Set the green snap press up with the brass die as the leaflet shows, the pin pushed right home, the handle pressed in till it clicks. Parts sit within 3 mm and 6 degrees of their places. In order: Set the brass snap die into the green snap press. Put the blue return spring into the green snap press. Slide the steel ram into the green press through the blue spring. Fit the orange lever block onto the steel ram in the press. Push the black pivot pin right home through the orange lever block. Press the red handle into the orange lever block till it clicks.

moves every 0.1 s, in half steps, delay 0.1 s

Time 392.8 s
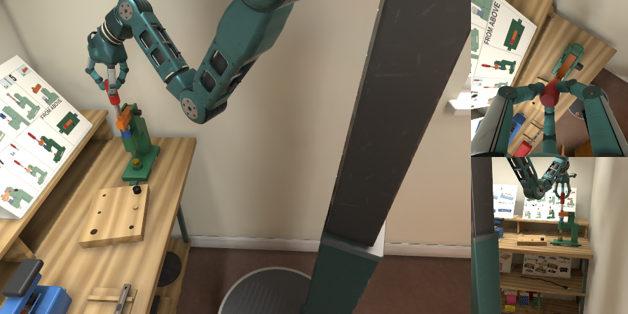C541 R405598443472596508596528495023t500483651i519511651m482510651e477590405

hold
hold
hold
R502498496
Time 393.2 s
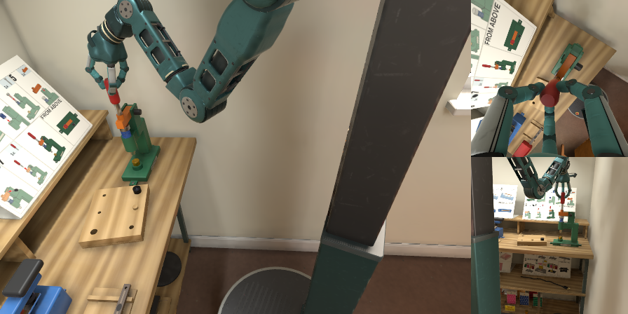C541 R405598444472596507596528495023t500483651i519511651m482510651e477589405

R502506496
R505506496
hold
R500502500
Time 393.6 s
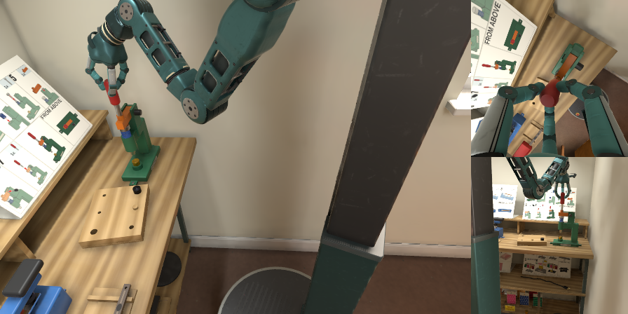C541 R405598443472596508596529495023t500483651i519511651m482510651e477590404

hold
hold
R503502500t500523486i469483479m531482478
R506502501t500508496i488493495m512493495
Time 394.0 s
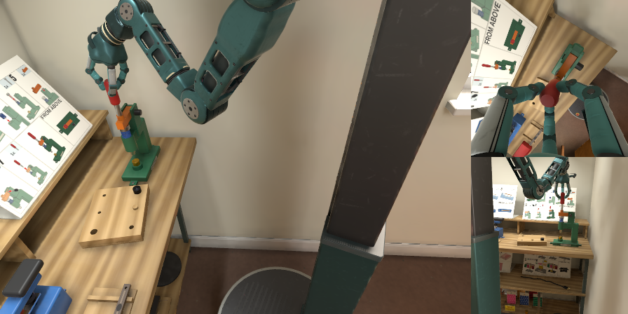C541 R405598443472596508596529495023t500483651i519511651m482510651e477590404

Rt500499500i500500501m500500501
Rt500499500i501500500m499500500
R501504502t500499499i501501499m499501499
Rt500499499i501501499m499501499
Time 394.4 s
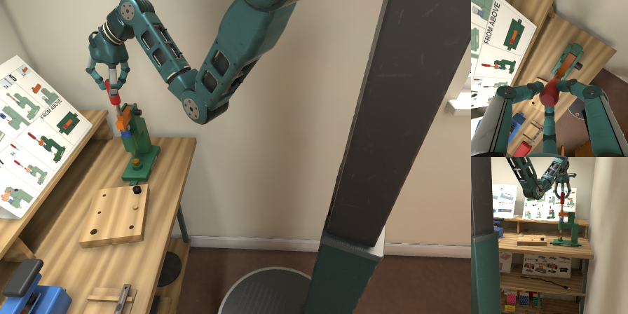C541 R405598443472596508596529495028t500480652i520512652m480511652e477590405

Rt500495500i504502500m497502500
Rt500493501i505503501m496503501
Rt500492502i503502501
Rt500496501i501500501
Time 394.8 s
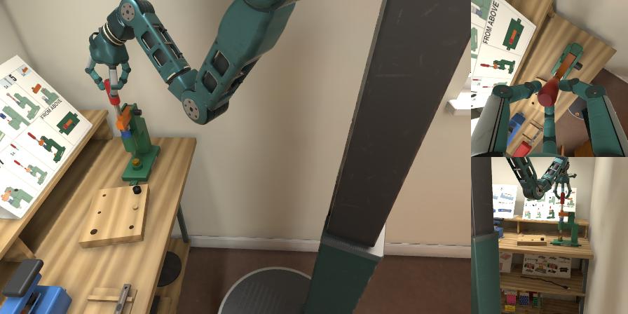C541 R405599443472596508596529495035t500475651i523514652m478513652e478590404

R500486500t500499500
R500460500t500501500
R500448500t500495500i505503500m495503500
R502458496t500492500i507504500m493504500
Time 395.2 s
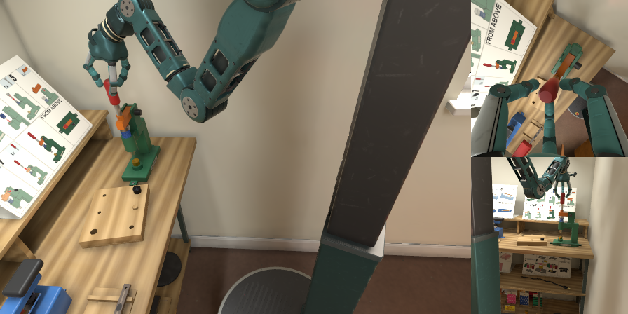C541 R405597443472596508596529495040t500471652i524514653m476514652e476588406

R510478484507502499500t500493500
R523500462518502500500
R530524439518502503500
R527544426510502510500
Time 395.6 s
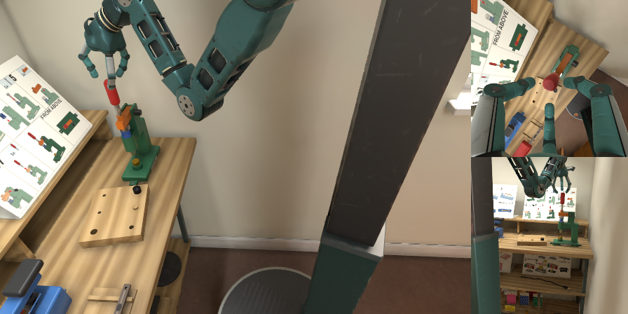C541 R408590440472595514596529496055t500464652i531518653m469518652e476589403

R514558423500498513500
R501566426493496514500
R488572432492498512500
R478576438
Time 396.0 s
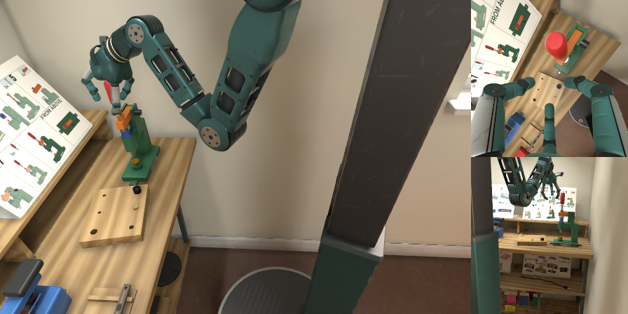C541 R411601423464592517593537498056t500464652i531518653m469518652e490599388

R476574449498500504500
R479566463
R487548477
R495526491
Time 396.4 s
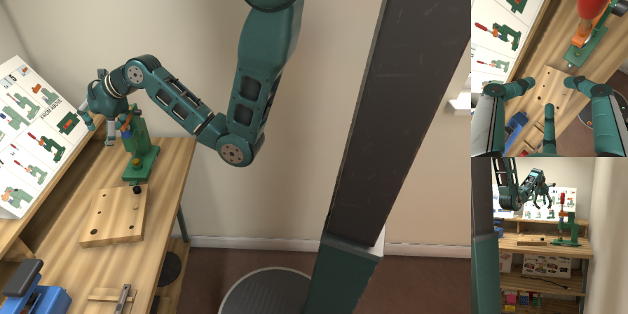C541 R406617412460591515591540497056t500464652i531518653m469518652e499603380

R499510498
hold
hold
hold
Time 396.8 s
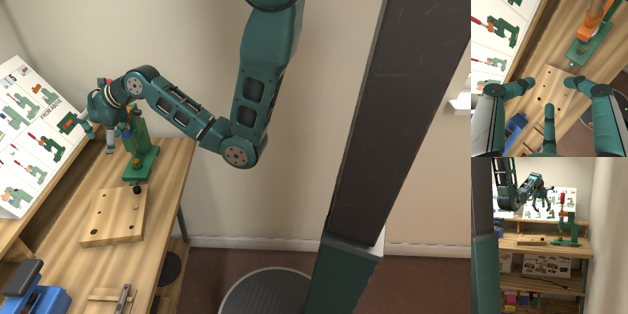C541 R405620411460591515591541497056t500464652i531518653m469518652e500603379

R500500500
hold
hold
hold
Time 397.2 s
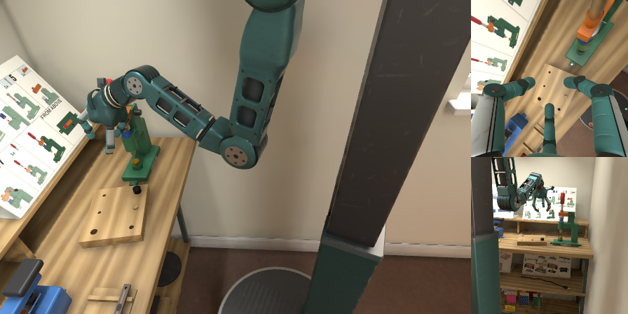C541 R405620411460591515591541497056t500464652i531518653m469518652e500603379

hold
hold
hold
hold
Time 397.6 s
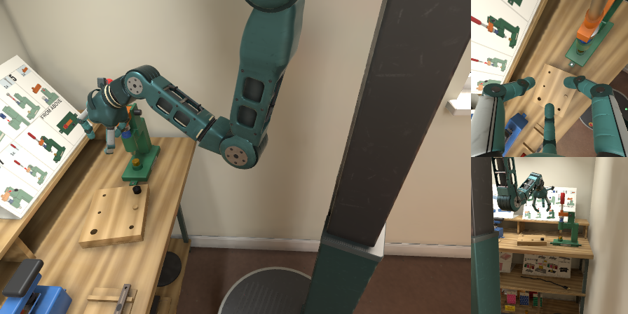C541 R405620411460591514591541497056t500464652i531518653m469518652e500603379

hold
hold
hold
hold
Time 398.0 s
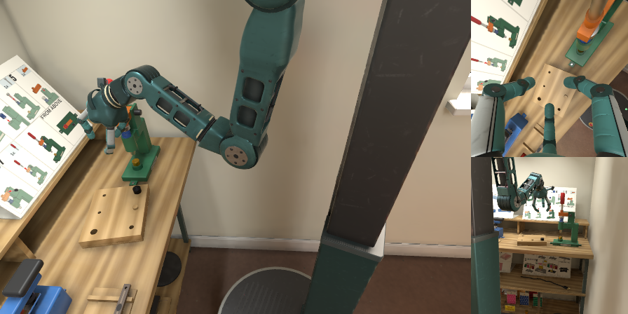C541 R405620411460591514591541497056t500464652i531518653m469518652e500603379

done
